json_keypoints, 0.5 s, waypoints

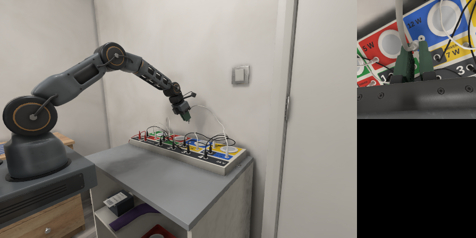R 719 -54 971, 49 -12 -86, -27 -96 -2, 11. Base. Camera -15 -639 1140, 74 65 -18, 66 -75 -3
{"arm": {"points": [660.7, -40.0, 1074.5, 723.4, -39.2, 971.0, 715.0, -69.5, 970.4]}, "base": [0.0, 0.0, 0.000]}

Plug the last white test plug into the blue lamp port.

{"arm": {"points": [655.0, -38.3, 978.4, 720.4, -43.7, 877.5, 715.4, -63.1, 877.3]}}
